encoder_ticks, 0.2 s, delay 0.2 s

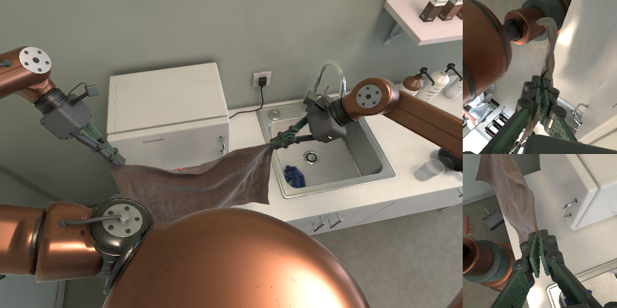R joints 88 49 -82 97 -50 56 -69, 446 76 1343, -22 60 -77, 88 47 12, 2. L joints 62 141 -69 131 153 -80 129, 197 435 1368, -7 -57 -82, 73 53 -43, 2. Torso joints 668. Camera 41 30 1951, 45 21 -87, 43 -90 0
3052,2608,1117,3150,1479,2689,1268,2,2748,3657,1265,3537,3788,1139,3511,2,668

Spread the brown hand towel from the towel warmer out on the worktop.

3032,2586,1054,3179,1367,2620,1311,0,2720,3631,1102,3564,3749,1296,3393,0,668
